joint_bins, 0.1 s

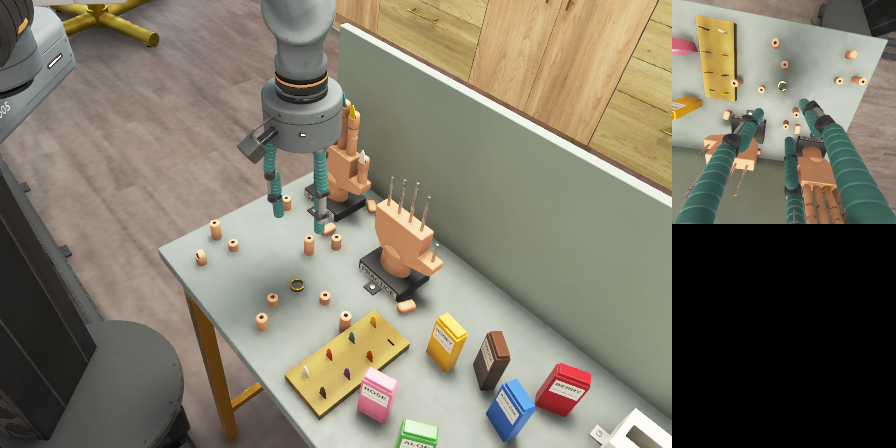R joints 24 -37 40 116 -8 27 -91, 540 14 159, 2 0 -100, -99 -15 -2, 64. Torso joints 877. Base. Camera 625 -529 682, -5 70 -71, 99 11 4

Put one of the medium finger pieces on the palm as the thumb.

123 129 139 119 126 125 131 57 128 128 128 128
